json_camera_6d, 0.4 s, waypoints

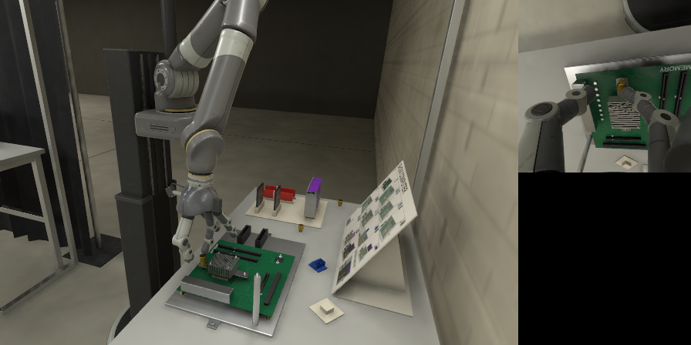R -162 198 804, -10 97 22, 49 -15 86, 39, tips 0 -26 176, 30 125 157, 0 37 182, -30 124 157. Base. Camera 566, 3 -94 -34
{"arm": {"position": [-0.162, 0.198, 0.804], "rotation": [-0.865, -0.196, 0.462, 0.492, -0.146, 0.858], "gripper": 0.039, "thumb": [0.000, -0.026, 0.176], "index": [0.030, 0.125, 0.157], "middle": [0.000, 0.037, 0.182], "ring": [-0.030, 0.124, 0.157]}, "base": [0.000, 0.000, 0.000]}

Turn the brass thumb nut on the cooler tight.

{"arm": {"position": [-0.160, 0.200, 0.805], "rotation": [-0.883, -0.186, 0.431, 0.459, -0.152, 0.875], "gripper": 0.040, "thumb": [0.000, -0.026, 0.176], "index": [0.030, 0.124, 0.158], "middle": [0.000, 0.037, 0.182], "ring": [-0.030, 0.124, 0.158]}, "base": [0.000, 0.000, 0.001]}
